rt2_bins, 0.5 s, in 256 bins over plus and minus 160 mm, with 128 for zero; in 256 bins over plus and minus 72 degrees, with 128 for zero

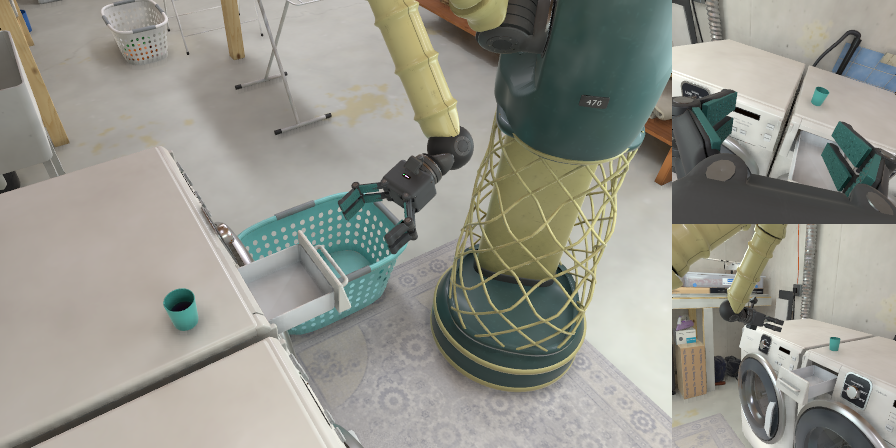R 713 -417 154, 78 -53 -32, -58 -82 -5, 112. Camera 1396 -271 825, -70 -20 -69, -26 96 -2

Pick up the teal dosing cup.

0 155 41 103 125 130 126 0
